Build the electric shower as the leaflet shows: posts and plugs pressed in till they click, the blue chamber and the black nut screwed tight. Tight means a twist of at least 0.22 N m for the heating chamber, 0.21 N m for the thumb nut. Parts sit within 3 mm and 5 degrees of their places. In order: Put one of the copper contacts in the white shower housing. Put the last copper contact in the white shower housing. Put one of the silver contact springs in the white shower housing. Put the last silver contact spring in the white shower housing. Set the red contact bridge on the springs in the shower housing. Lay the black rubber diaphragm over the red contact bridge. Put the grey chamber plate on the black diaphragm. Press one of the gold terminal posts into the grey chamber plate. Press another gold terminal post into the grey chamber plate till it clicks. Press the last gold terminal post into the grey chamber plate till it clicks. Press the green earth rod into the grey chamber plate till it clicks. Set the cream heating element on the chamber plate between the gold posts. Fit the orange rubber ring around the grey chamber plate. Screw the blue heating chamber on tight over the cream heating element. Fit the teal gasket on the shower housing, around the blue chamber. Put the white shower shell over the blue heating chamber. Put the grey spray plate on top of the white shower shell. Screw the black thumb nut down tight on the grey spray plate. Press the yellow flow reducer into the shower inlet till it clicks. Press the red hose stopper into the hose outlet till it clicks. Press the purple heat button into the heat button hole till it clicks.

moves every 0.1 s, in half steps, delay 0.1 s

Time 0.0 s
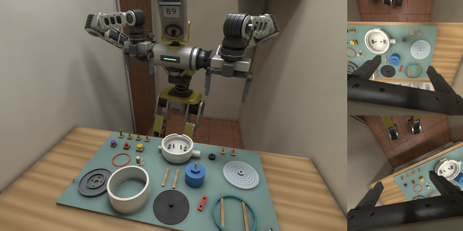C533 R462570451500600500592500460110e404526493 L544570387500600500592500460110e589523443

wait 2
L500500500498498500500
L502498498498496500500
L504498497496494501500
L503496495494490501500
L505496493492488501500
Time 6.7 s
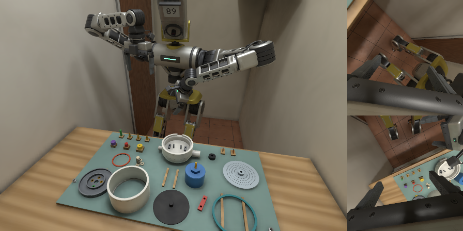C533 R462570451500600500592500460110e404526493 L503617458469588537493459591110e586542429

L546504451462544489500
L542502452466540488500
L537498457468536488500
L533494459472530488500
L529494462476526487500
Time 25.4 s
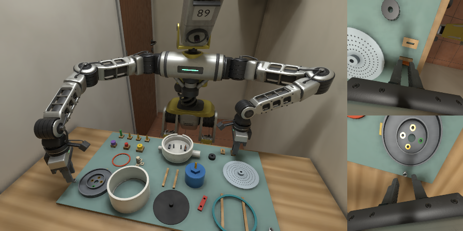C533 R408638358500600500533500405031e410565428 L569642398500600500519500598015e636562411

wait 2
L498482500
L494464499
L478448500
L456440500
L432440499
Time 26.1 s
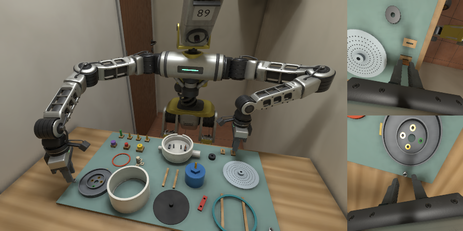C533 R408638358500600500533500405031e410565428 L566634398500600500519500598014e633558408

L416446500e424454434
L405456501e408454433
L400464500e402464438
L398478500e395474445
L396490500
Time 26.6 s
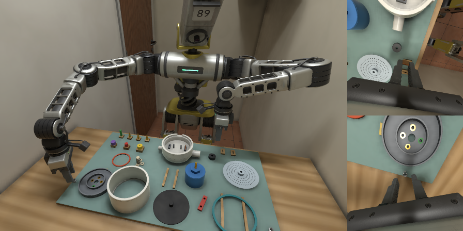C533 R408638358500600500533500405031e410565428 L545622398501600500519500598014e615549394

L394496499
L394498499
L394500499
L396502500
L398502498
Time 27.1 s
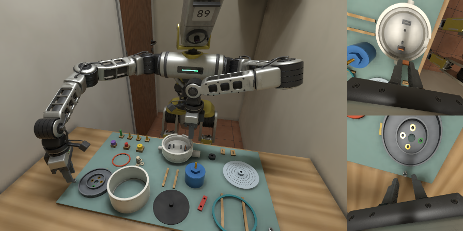C533 R408638358500600500533500405031e410565428 L517621398501600501519499598014e585548385

L408506499
L442524500e440512502
L478542498
L498544496
L502536498
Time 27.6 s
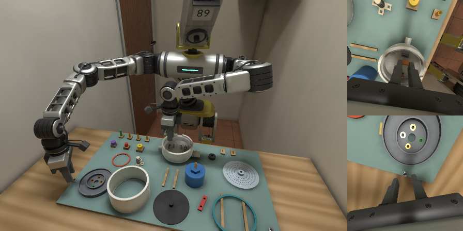C533 R408638358500600500533500405031e410565428 L498627398500600500519499598014e566553384

L500520500
hold
hold
hold
L502504498
L500510498
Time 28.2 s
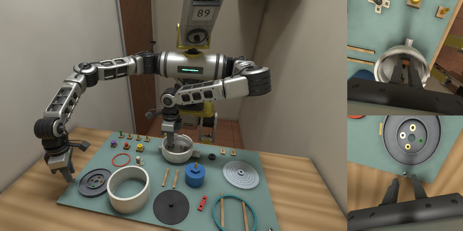C533 R408638358500600500533500405031e410565428 L498630398500600500519500598014e565554384

L500512500
L500512500
L500510500
L500510500
hold
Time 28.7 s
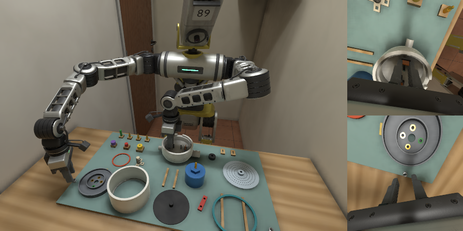C533 R408638358500600500533500405031e410565428 L498633398500600500519500598014e565555383

hold
L500502500
hold
L500502500500500500510
L500502500500500500509
hold
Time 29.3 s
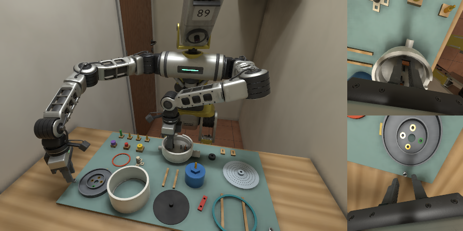C533 R408638358500600500533500405031e410565428 L498634398500600500519500598024e565556383

L500500500
L500496500
L502482500
L506466497
L532460483
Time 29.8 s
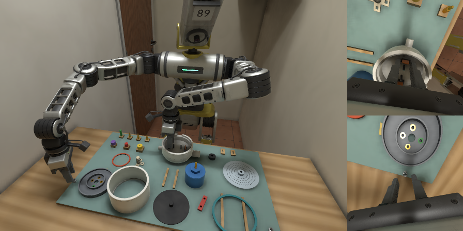C533 R408638358500600500533500405031e410565428 L499630397500600500519500598023e566554383

L558462468
L581474458
L591484451
L594490445
L591492439e589496517
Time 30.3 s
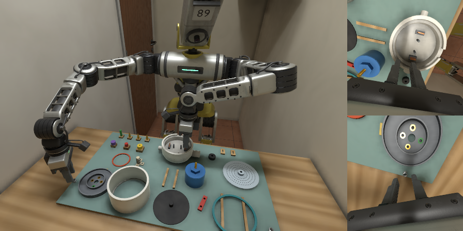C533 R408638358500600500533500405031e410565428 L517624388500600500519500598023e584551384

L585496432e578498520
L580498428500500498505
L578500423
L576500421500500500507
L574500421
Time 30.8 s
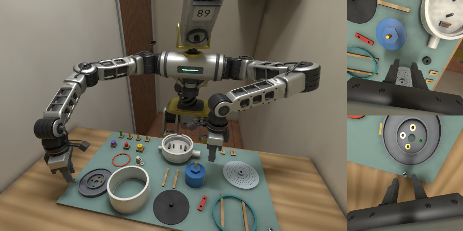C533 R408638358500600500533500405031e410565428 L539623369500600500519500598030e604552389

L574500419
L572504419
L569508416
L565516414
L559522411e489514493
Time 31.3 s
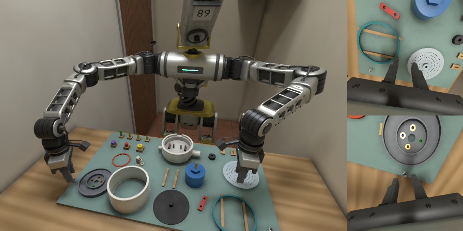C533 R408638358500600500533500405031e410565428 L558624347500600501519499598030e613556392

L553532411e472518483
L545538410
L539542413
L532542421
L522534438
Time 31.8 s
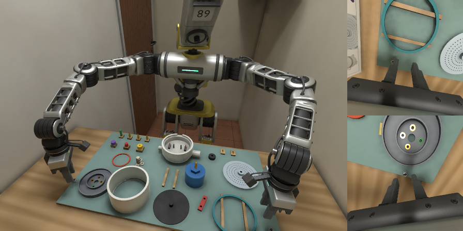C533 R408638358500600500533500405031e410565428 L572635322500600501519499598030e601565386

L514522457
L506510479
hold
hold
hold
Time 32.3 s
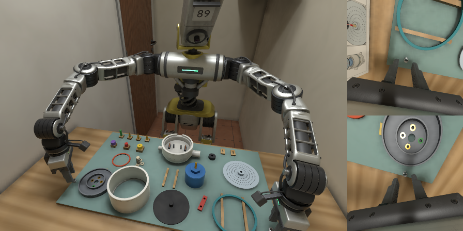C533 R408638358500600500533500405031e410565428 L574638316500600501519500598030e594569384

L500514500498500500497
L500528502
L502532504500500500497
L500528502
L500516502
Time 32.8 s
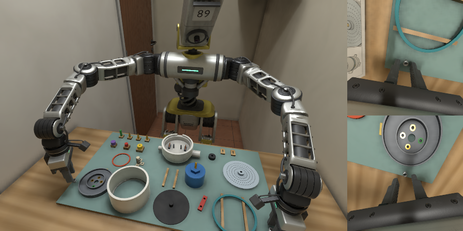C533 R408638358500600500533500405031e410565428 L574644317500600500519500598024e595572384

hold
L500500500
L500500500500500500497
hold
L500500500500500500497
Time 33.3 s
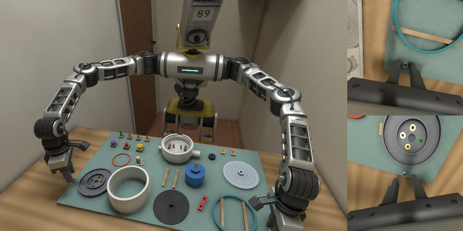C533 R408638358500600500533500405031e410565428 L574644317500600500519500598021e595572384

hold
L500500500500500500497
hold
L500500500500500500497
hold
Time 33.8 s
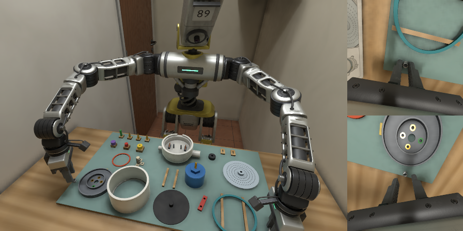C533 R408638358500600500533500405031e410565428 L574644317500600500519500598012e595572384

L500500500500500500497
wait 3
L498482500
L496462504
L482444520
L466438539
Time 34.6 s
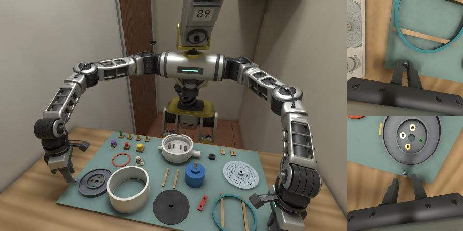C533 R408638358500600500533500405031e410565428 L574640317500600500519500598012e596570384

L450436555
L441440566
L437446572
L432450576
L430458577e501462506
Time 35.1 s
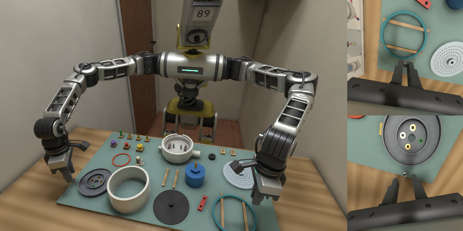C533 R408638358500600500533500405031e410565428 L559623334500600499519501598012e606556388

L428468579
L426480581
L423488583
L423494583
L425498583
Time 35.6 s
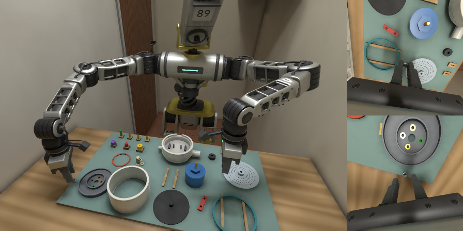C533 R408638358500600500533500405031e410565428 L540617355500600499519501598012e602550388

L425502583
L425506583
L425510583e439490488
L425512583e435490489
L425514583e424490492
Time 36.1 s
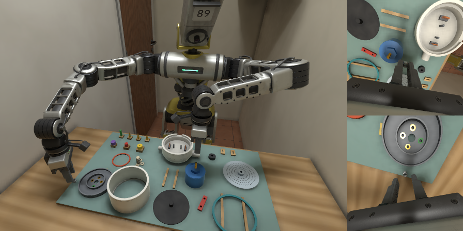C533 R408638358500600500533500405031e410565428 L522618375500600499519501598012e591548386

L428516581e422498494
L435524572
L446534561
L468540537
L486536515
